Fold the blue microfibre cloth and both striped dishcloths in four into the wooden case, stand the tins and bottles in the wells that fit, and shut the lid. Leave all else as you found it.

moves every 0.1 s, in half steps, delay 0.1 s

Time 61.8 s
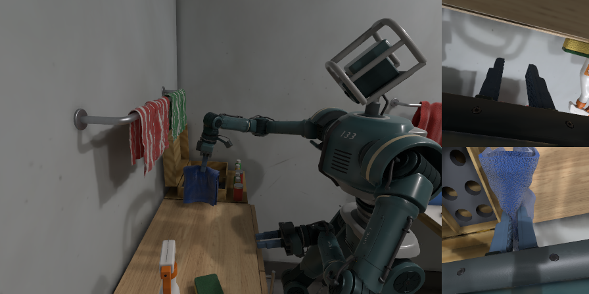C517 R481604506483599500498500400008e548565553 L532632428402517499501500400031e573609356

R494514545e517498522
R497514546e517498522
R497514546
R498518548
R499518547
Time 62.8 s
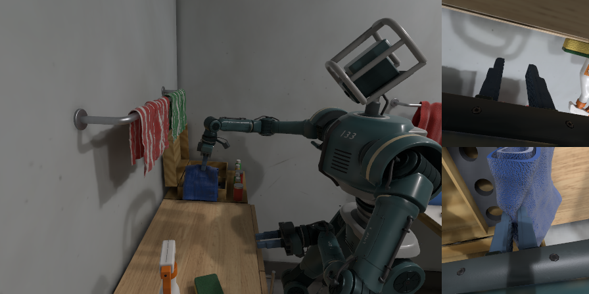C517 R480613531483599500498500400008e557567564 L532632428402517499501500400031e573609356

R503516545
R503514545
R501512546
R500510544
R501508541
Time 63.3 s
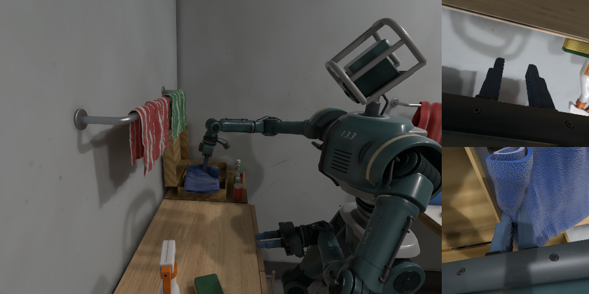C517 R481617544483599500498500400008e561568567 L532632428402517499501500400031e573609356

R501508541
R501508541
R500508539
R501508538
R500506537
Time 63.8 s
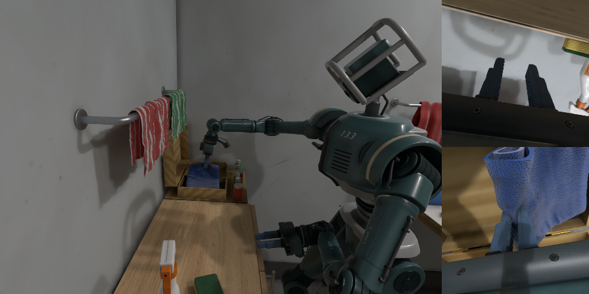C517 R481620555483599500498500400008e564568569 L532632428402517499501500400031e573609356

R499504535
R499504535
R501504534
R500504532
R501504530
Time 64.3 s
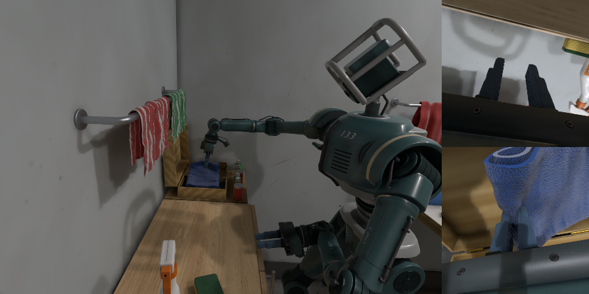C517 R481621564483599500498500400008e565568570 L532632428402517499501500400031e573609356

R500504528
R500502528
R501502525
R501502522
R500500521
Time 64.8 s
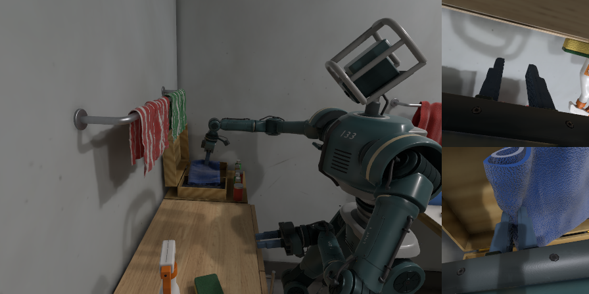C517 R481622572483599500498500400008e566568570 L532632428402517499501500400031e573609356

R499500519
R500500512
hold
hold
hold
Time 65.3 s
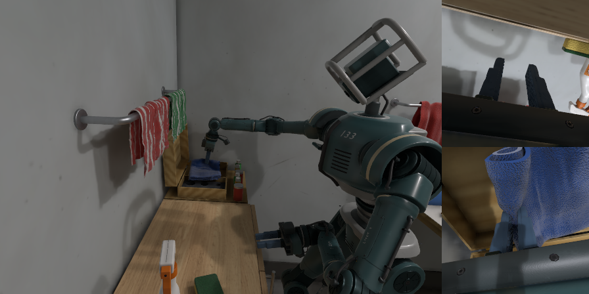C517 R481622575483599500498500400008e566568570 L532632428402517499501500400031e573609356

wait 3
R500500504
R502500511
R503500512
R504502514
R503504517
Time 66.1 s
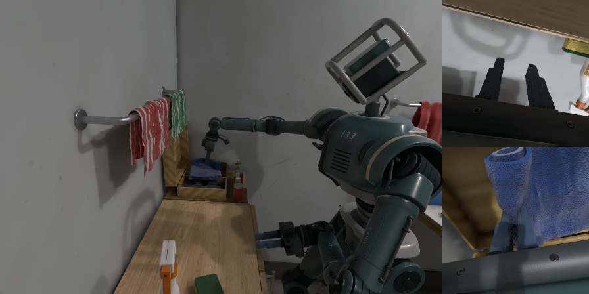C517 R482622577483599500498500400008e566568571 L532632428402517499501500400031e573609356

R501504518
R502504520
R502504520
R503506521
R503506521
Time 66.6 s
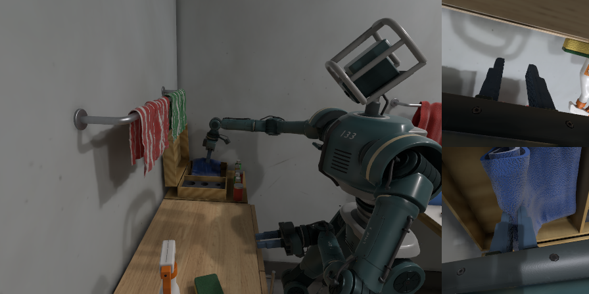C517 R483623582483599500498500400008e566568571 L532632428402517499501500400031e573609356

R501508522501502502500
R500508523
R501510525
R500512523
R501514518
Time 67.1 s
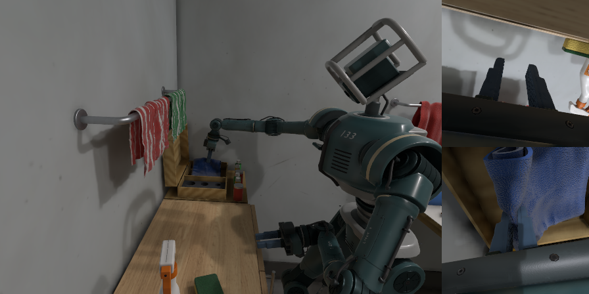C517 R483626589482598501497500400008e565569570 L532632428402517499501500400031e573609356

R500516512
R500518507
R500518504
R499518503
R499518503
